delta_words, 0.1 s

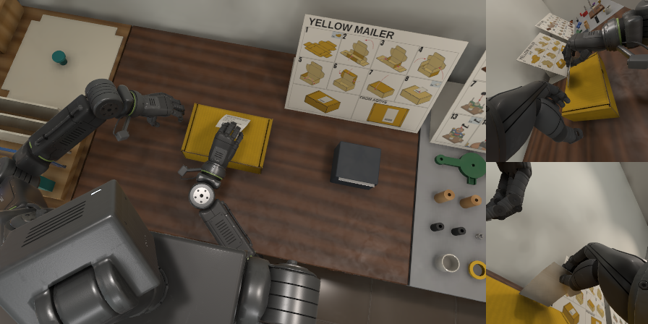R -39 900 366, 31 50 81, 25 -86 44, 0, tips 12 36 104, 19 43 105, 3 46 105, -10 42 101, -24 41 92. L -204 893 382, 7 100 2, -96 7 -28, 50, tips 13 -8 104, 18 -70 106, 4 -71 105, -10 -71 102, -23 -73 92. Base. Camera 1830, 0 96 29, 100 0 0

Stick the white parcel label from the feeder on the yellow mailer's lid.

R left 1 down 13 near 7 tipaway 0t503514494i498490496m500494497r500500500l500500500 L right 40 down 12 away 10 tipnear 1 cw 4 tipleft 5 close 1t500500499i500500500m500500500r500500500l500500500 B500500500
